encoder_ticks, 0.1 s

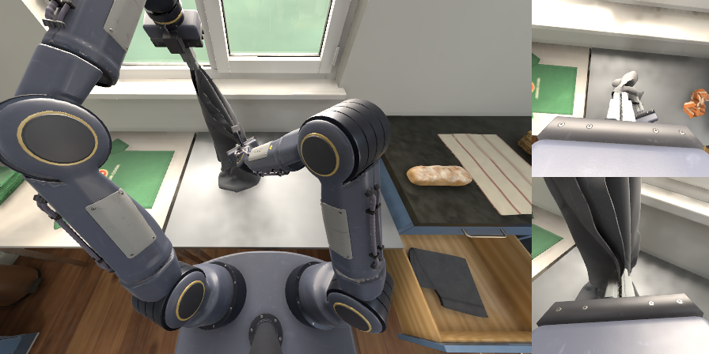R joints -50 47 -16 104 -131 24 125, 558 107 592, 80 29 -52, 45 -87 22, 4. L joints -17 27 6 44 -29 91 12, 578 201 887, 42 0 -91, -1 -100 0, 2. Torso joints 554. Base. Head 0 55. Camera 45 1 1110, 57 0 -82, 0 -100 0
1481,2585,1867,3229,561,2317,3465,4,1859,2353,2120,2546,1715,3083,2179,2,554,0,0,2048,2048,2675

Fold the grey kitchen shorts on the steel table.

1469,2536,1807,3245,587,2235,3363,5,1860,2351,2120,2547,1715,3083,2177,0,554,0,0,2048,2046,2674
